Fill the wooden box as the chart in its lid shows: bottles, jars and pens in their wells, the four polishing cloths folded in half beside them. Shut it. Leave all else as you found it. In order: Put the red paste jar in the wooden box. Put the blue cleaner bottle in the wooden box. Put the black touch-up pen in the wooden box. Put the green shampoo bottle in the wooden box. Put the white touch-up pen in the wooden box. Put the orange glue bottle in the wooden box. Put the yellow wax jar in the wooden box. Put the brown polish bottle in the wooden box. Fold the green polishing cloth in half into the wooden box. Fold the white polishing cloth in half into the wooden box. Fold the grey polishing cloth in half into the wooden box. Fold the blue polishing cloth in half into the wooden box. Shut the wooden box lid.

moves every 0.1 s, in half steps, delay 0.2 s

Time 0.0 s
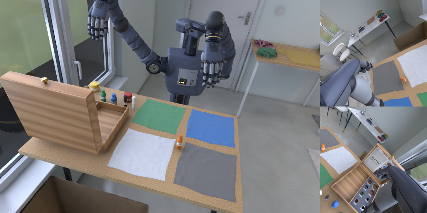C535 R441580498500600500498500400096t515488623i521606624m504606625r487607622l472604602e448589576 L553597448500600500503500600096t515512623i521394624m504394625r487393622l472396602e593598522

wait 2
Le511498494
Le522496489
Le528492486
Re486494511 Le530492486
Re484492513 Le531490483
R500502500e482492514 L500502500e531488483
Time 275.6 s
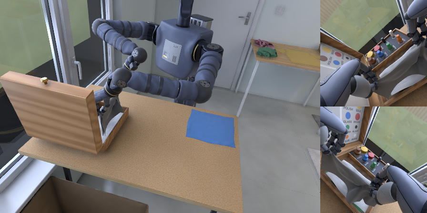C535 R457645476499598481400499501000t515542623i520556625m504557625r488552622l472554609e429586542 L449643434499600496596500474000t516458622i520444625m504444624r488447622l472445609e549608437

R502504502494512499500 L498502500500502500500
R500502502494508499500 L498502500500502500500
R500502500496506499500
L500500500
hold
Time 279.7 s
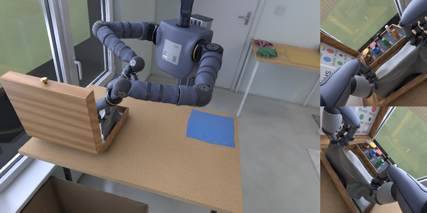C535 R457656476501600496402500482000t515542623i520556625m504557625r488552622l472554609e429589540 L450653434499600496596500472000t516457622i520444625m504444624r488447622l472445609e550613437

hold
hold
hold
hold
R502500500 L500500500500502500500
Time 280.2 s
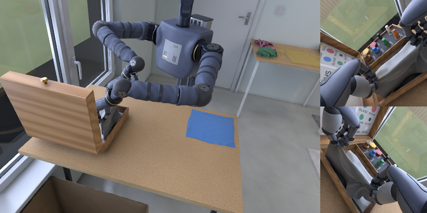C535 R457656476501600496402500482000t515542623i520556625m504557625r488552622l472554609e429589540 L450653434499600496596500472000t516457622i520444625m504444624r488447622l472445609e550613437

R506500499500502500500 L500500500500504500500
R510500498500504500500 L500500500500504500500
R512498498500504500500 L500500500500506500500
R514498497500504500500 L500502500500506500500
R514500497500506500500 L500502500500506500500
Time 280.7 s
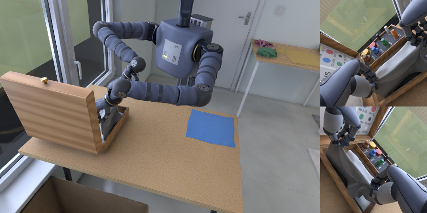C535 R459656475501600496401500484000t515542623i520556625m504557625r488552622l472554609e430589539 L450653434499600496595500469000t516457622i520444625m504444624r488447622l472445609e550613437

R512504498 L500502500500506500500
R508508498 L498502500
R504510499 L498504502
R502510500 L498504502
R502508500
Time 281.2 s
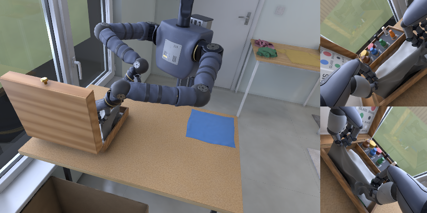C535 R461657475501600496401500487000t515542623i520556625m504557625r488552622l472554609e432591537 L450654434499600496594500465000t516457622i520444625m504444624r488447622l472445609e549614438

R502506500 L500502500
hold
hold
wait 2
R496500503 L496500501
R491500504 L492502502
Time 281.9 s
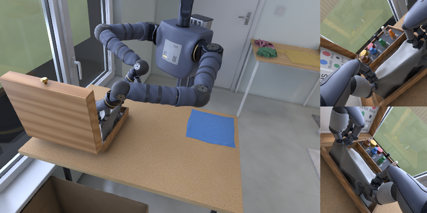C535 R461659474501600496401500487000t515542623i520556625m504557625r488552622l472554609e433591536 L449655434499600496594500465000t516457622i520444625m504444624r488447622l472445609e549614438

R485502505500498500500 L486504503500498500500
R481502506500496500500 L482506504
R477502507500496500500 L479506506500498500500
R473504508500496500500e487490517 L477506507500496500500
R473506508500496500500e487494517 L477508507
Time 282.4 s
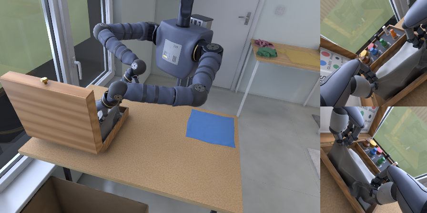C535 R457659476501600496401500484000t515542623i520556625m504557625r488552622l472554609e430591539 L446656435499600497594500466000t516457622i520444625m504444624r488447622l472445609e545614439

R475506507500496500500 L477510507500498502500
R477506507 L479512506
R477508507 L479514506
R477510507 L480516504
R479512506 L480518504
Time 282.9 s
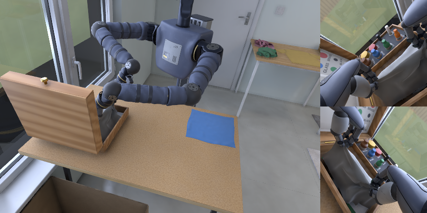C535 R450661478501600496402500482000t515542623i520556625m504557625r488552622l472554609e426591544 L439659437499600497595500468000t516457622i520444625m504444624r488447622l472445609e539615442

R479514506 L481518506
R479514506 L481518506
R479514506 L482518504
R480516504 L482520504
R482518504 L484522503
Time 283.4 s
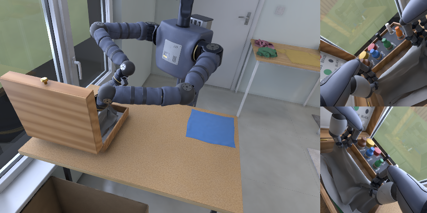C535 R444665479501600496402500482000t515542623i520556625m504557625r488552622l472554609e423593548 L434664438499600497595500468000t516457622i520444625m504444624r488447622l472445609e534617445

R485520505 L487522505
R487518505 L489520504
R488516502 L490516502
R492510502 L494512501
R494506501 L496508501
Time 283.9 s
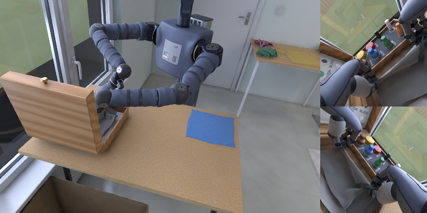C535 R440670480501600496402500482000t515542623i520556625m504557625r488552622l472554609e422596550 L430670439499600497595500468000t516457622i520444625m504444624r488447622l472445609e530620448

hold
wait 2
Rt501506498i500495498m500498499r500502500l500501500 Lt500494498i500506498m501500500r500499500l500499501
Rt500496500i500502499m500504499r499508500l499507500 Lt500504500i500498499m500494501r499492500l499492501
Rt500485501i501511500m500511500r500516501l499514500 Lt499515502i501489500m500488501r500488500l500487501
Rt500482502i500514501m500512501r500512500l499515500 Lt499519502i500486500m499487501r500485500l501486500
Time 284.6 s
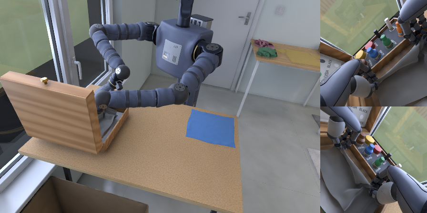C535 R439671480501600496402500482001t515542622i521557625m504558625r488554622l472556609e421596550 L430671439499600497595500468000t516458622i521443625m505442624r488445622l472443610e529620449

Rt500485502m500509501r501508499l501511500 Lr500489500
Rt500493501i500505500r500506499l502506500 Ll501494499
hold
hold
hold
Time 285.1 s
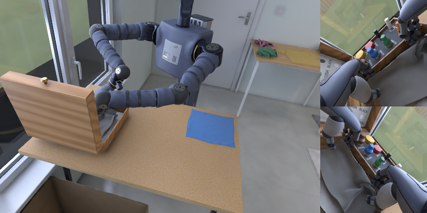C535 R439671480501600496402500482032t515523625i521570625m504570626r488570621l473572610e421596550 L430671439499600497595500468032t515476624i521430625m504429625r487430622l473427609e529620449

hold
R502500500
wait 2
R502498502
Re500492500
hold
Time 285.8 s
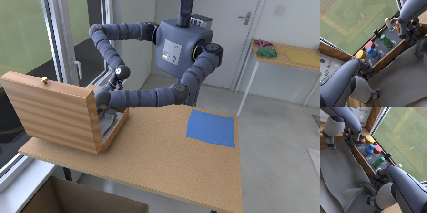C535 R440671480501600496402500482032t515523625i521571625m504570626r488571622l473572610e422596550 L430671439499600497595500468032t515477624i521429625m504429625r487429622l473427609e529620449

hold
hold
hold
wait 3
R500496500 L500496500
R498490500 L498490500
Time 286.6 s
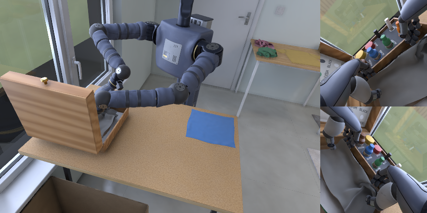C535 R440670480501600496402500482032t515523625i521571625m504570626r488571622l473572610e422596550 L430671439499600497595500468032t515477624i521429625m504429625r487429622l473427609e529620449

R500480500500498500500 L498482500500498500500
R502474502502496500500 L500476502500496500500
R505470503502492502500 L506470501500496500500
R509470504502490502500 L511468502500494498500e515478485
R509468502502490502500 L511468502500494498500
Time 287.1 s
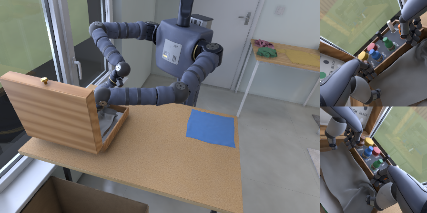C535 R440665480501600497402500478032t515523625i521571625m504570626r488571622l473572610e421593551 L430666439499600497595500470032t515477624i521429625m504429625r487429622l473427609e530618448

R509468502502490500500e501472506 L509468502500494500500
R509472502502490500500e499478506 L508472500500494500500
R509476502502492502500e501482504 L508478500500494500500
R507482503502494502500e500490502 L504484501
R504488501502496500500e500494502 L504490499500498500500
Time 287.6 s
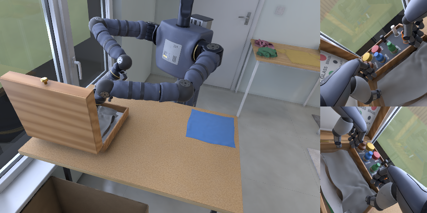C535 R442657481500600499405500470032t515523625i521571625m504570626r488571622l473572610e421587552 L433658439499600496597500476032t515477624i521429625m504429625r487429622l473427609e534613444

hold
L500498502
hold
hold
L500500500
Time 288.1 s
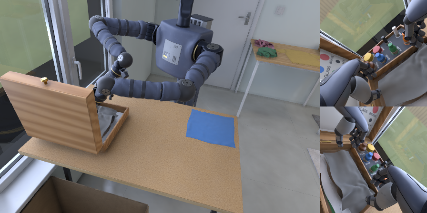C535 R443656481500600500405500468032t515523625i521571625m504570626r488571622l473572610e421586553 L433656439499600496597500477032t515477624i521429625m504429625r487429622l473427609e534612444

hold
Rt500506500i500496500m500495500r500495500l500496500 L504500499t500509500i500492500m500492500r500491500l500492500
R502500498500498500500 L512498498500498500500t500515500i500485500m500485500r500488500l500485500
R503502493500496500500t500506500i500496500m500495500r500495500l500496500 L525498495500496500500r500488500
R504502491500492500500t500505500i500496500m500494500r500495500l500495500 L537496492500494500500r500492500
R504502491500492500500t500505500i500496500m500495500r500495500l500495500 L545496489500494500500
R504502489500492500500t499505500i500496500m500494500r500495500l500494500 L551496490502494500500
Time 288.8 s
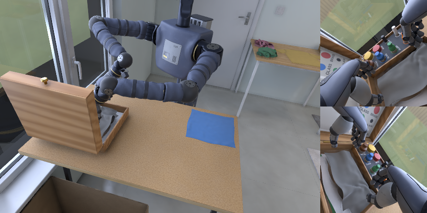C535 R443656480500600500406500465020t516530625i521566625m504564626r488565622l473567610e421587552 L438656438499600496598500479061t515491624i521415625m504415625r487416622l473412609e540613441

R505504487498490500500t499505500i500495500m500494500r500495500l500494500 L553496489502492500500
R506504489498490500500t500505500i500496500m500494500r500495500l500494500 L555494489500492500500
R506504489500490500500t500505500i500495500m500494500r500495500l500494500 L555494489500492500500e558494484
R503504487500490500500t500505500i500495500m500494500r500495500l500494500 L555496489500492500500e556492487
R503506485500490500500t500505500i500495500r500495500l500495500 L553496489500492500500e555494489
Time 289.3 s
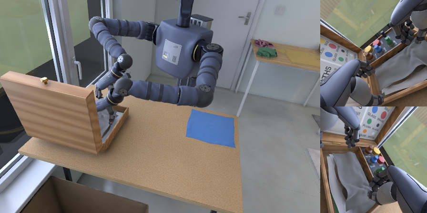C535 R445657477500600500410500457004t515538625i521559625m504554626r488557622l472558610e422587551 L452655435499600496599500486062t515492624i521415625m504414625r487414622l473412609e555613436

R505510485500486500500t500504500i500495500r500496500 L553498489502490498500
R507512482500482500500i500495500 L553496491502484498500
R506516480500478500500t500505498i500498499m500499499 L554498493502480500500
R506518478500476500500t501508497i500497498m500498498 L556500495502478500500
R505520476498474500500t500507498i500498499 L556498495502478500500
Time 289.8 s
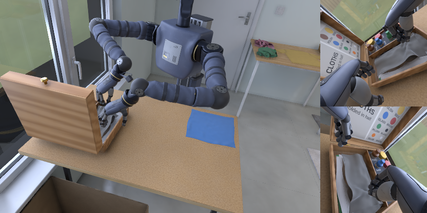C535 R446660472500600500417500444000t515542625i521553626m504550626r488551622l472553610e422589550 L467654432500600497600500499062t515492624i521415625m504414625r487414622l473412609e570611434

R507520476498474500500t500505498m500499499e501510496 L554498493502478500500
R505520476500476500500t500504499e501508496 L554500493502478500500
R507520476500476500500e501512496 L554502495502476500500
R507522476500474500500e501514496 L556502495502476500500
R506520478498476500500e502508498 L552500496502480500500
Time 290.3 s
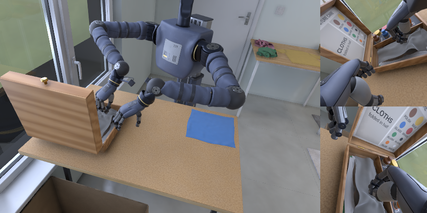C535 R448666465500600500433500426000t515543624i521554626m504551625r488551622l472553610e422592549 L482654431500600498598500521062t515492624i521415625m504414625r487414622l473412609e586610434

R504516481498480500500 L544498495502482500500e540494508
R503512485500484500500 L534498497502486500500e534492507
R502508489500488500500 L524498497500490500500
R501506496 L514502499
L504500499500498500500
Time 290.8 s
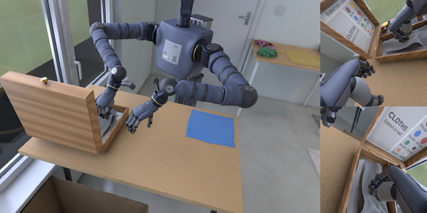C535 R449670461500600500447500415000t515543624i521554626m504551625r488551622l472553610e423594548 L493654430500600500593500536062t515492624i521415625m504414625r487414622l473412609e596609437

hold
hold
hold
R503500504502498500500
R504500509502496500500
R507498517504496501500
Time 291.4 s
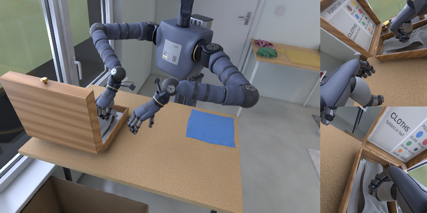C535 R449670461500600501448501415000t515543624i521554626m504551625r488551622l472553610e423594548 L493654430500600500593500537062t515492624i521415625m504414625r487414622l473412609e597609437

R509496523509494502500
R509496525511494502500
R511496526511492502500
R512496528511492502500
R512498528511492502500
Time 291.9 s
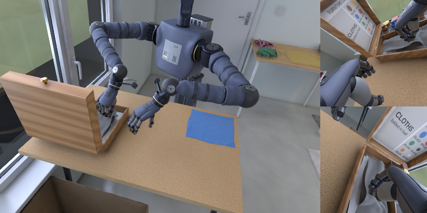C535 R452669467498600508453506412000t515543624i521554626m504551625r488551622l472553610e422592549 L493654429500600500593500537062t515492624i521415625m504414625r487414622l473412609e597609437

R512498528511492502500
R512498528511492502500
R511498526509492502500
R511500526509494502500
R509506523509496502500
